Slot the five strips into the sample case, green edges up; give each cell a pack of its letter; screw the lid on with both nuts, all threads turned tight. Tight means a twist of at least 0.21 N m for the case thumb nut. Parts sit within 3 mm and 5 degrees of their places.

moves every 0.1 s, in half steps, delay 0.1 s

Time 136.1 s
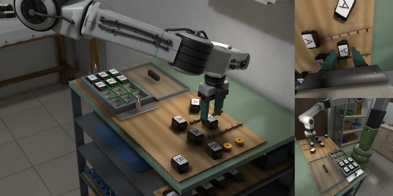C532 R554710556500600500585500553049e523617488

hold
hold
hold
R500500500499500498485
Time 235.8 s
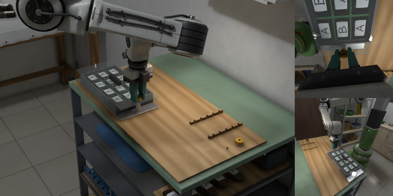C532 R491706578500600500583500556025e523616509

R500498500500614500500
R500498500500614500500
R500498500500614500500
R500498500500614500500e480546479
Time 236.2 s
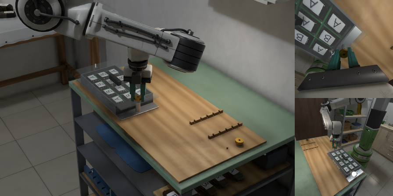C532 R491706578500600500597500476025e521624504

R500498500500614500500
R500498500500614500500
R500498500500614500500
R500498500500614500500
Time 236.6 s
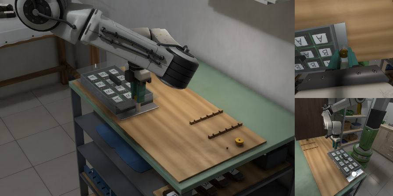C532 R491706578500600500548500412025e516633500

R500498500500614500500e465554484
R500498500500614500500
R500498500500614500500
R500498500500610500500
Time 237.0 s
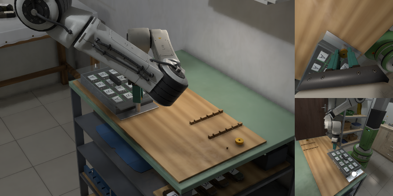C532 R491706578500600500468500405025e509644497

R500498500500586500500
R500498500500558500500
R500498500500530500500
R500498500500510500510
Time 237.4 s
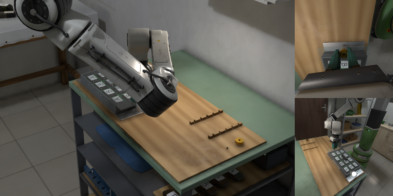C532 R491706578500600500423500437025e503652496

R500498500500502500508
hold
hold
R497498499500498500500
